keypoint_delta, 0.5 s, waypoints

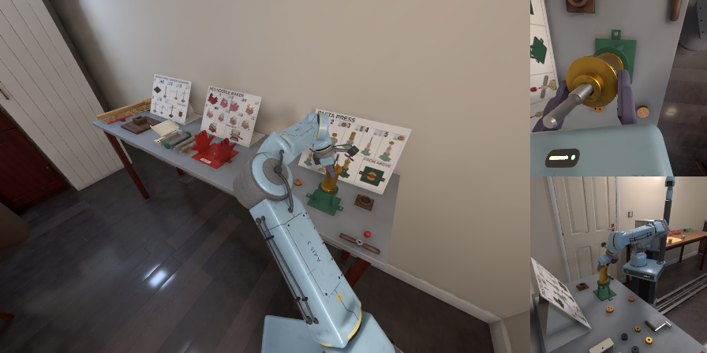R 247 451 542, 45 88 -14, -30 0 -95, 59. Base. Camera 641, 0 65 76, 100 0 0

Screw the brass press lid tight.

R516500462454501574549500556 B500500500
